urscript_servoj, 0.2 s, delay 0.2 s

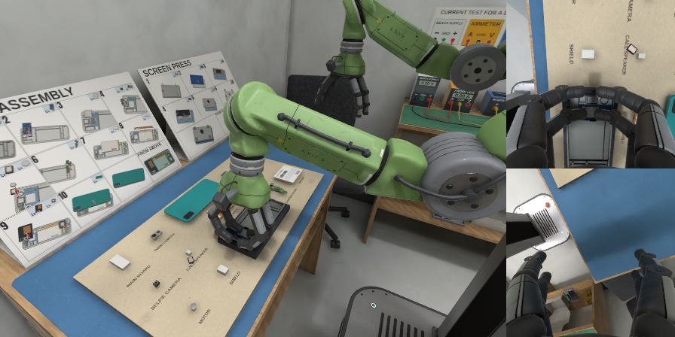R joints 1 -38 89 67 107 163 127, 417 -200 982, 0 2 -100, 93 -37 0, 126, tips 18 -74 147, 18 74 147, -18 74 147, -18 -74 147. L joints 9 -10 41 75 120 132 -60, 466 310 848, 0 20 -98, 100 0 0, 12, tips 18 14 131, 18 -14 131, -18 -12 130, -18 13 130. Torso joints 747. Base. Camera 265 616 1239, 42 -74 -53, -87 -49 0
servoj([0.0187, -0.6599, 1.5450, 1.1767, 1.8732, 2.8531, 2.2198]) # right
rq_move(0) # right
set_thumb([0.018, -0.074, 0.147]) # right
set_index([0.018, 0.074, 0.147]) # right
set_middle([-0.018, 0.074, 0.147]) # right
set_ring([-0.018, -0.074, 0.147]) # right
servoj([0.1630, -0.1741, 0.7174, 1.3158, 2.1008, 2.2990, -1.0518]) # left
rq_move(232) # left
set_thumb([0.018, 0.014, 0.131]) # left
set_index([0.018, -0.014, 0.131]) # left
set_middle([-0.018, -0.012, 0.130]) # left
set_ring([-0.018, 0.013, 0.130]) # left
set_torso([0.747])
set_base([0.000, 0.000, 0.0000])

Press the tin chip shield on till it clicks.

servoj([0.0187, -0.6645, 1.5486, 1.1786, 1.8722, 2.8542, 2.2190]) # right
servoj([0.1534, -0.1854, 0.7379, 1.3195, 2.0710, 2.3234, -1.0642]) # left
set_middle([-0.018, -0.016, 0.135]) # left
set_ring([-0.018, 0.018, 0.135]) # left
